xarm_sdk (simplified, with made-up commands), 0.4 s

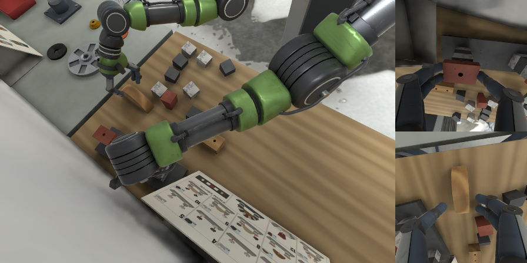R 508 -381 100, 0 0 -100, -100 -3 0, 52, tips 0 -35 145, 12 34 147, -12 34 147. L 648 -101 140, -12 -1 -99, 19 -98 -1, 58, tips 0 37 145, 12 -38 146, -12 -38 147. Base. Camera 649 176 739, -23 -36 -91, -66 74 -13
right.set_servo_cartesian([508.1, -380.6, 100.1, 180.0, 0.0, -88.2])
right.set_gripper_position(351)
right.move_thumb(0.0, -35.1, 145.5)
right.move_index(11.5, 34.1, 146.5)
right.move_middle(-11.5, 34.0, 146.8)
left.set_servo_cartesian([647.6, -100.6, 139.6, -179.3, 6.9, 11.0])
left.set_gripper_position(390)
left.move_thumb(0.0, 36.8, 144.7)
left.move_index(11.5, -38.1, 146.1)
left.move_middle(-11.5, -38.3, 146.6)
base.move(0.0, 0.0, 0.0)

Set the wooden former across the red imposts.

right.set_servo_cartesian([508.0, -380.5, 100.2, 180.0, 0.0, -88.2])
right.set_gripper_position(349)
right.move_thumb(0.0, -34.7, 145.6)
right.move_index(11.5, 34.5, 147.0)
right.move_middle(-11.5, 34.2, 146.9)
left.set_servo_cartesian([647.2, -100.3, 132.0, -179.3, 6.8, 11.1])
left.set_gripper_position(292)
left.move_thumb(0.0, 14.8, 139.8)
left.move_index(11.5, -16.4, 142.2)
left.move_middle(-11.5, -18.5, 142.7)
base.move(-0.2, 0.0, 0.0)
